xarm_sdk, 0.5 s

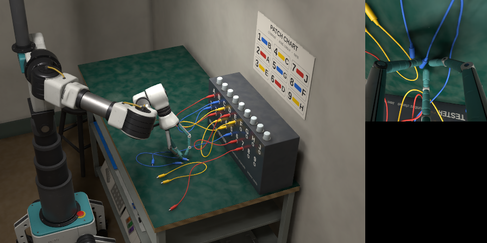R 530 -277 20, 25 -34 -91, 70 71 -7, 16, tips 0 -16 198, 11 7 197, -12 7 198. Base. Camera -80 -1931 1489, 28 76 -59, 94 -35 0
arm.set_servo_cartesian([529.6, -277.1, 19.8, -175.4, 24.4, 137.6])
arm.set_gripper_position(78)
arm.move_thumb(0.0, -16.2, 197.7)
arm.move_index(10.7, 7.1, 197.0)
arm.move_middle(-12.2, 7.2, 197.9)
base.move(0.0, 0.0, 0.0)

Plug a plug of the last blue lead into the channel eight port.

arm.set_servo_cartesian([529.6, -278.1, 20.2, -175.3, 24.4, 137.6])
arm.set_gripper_position(132)
arm.move_thumb(0.0, -19.3, 199.2)
arm.move_index(16.8, 9.5, 199.6)
arm.move_middle(-17.0, 10.1, 199.3)
base.move(-0.3, -0.1, 0.0)
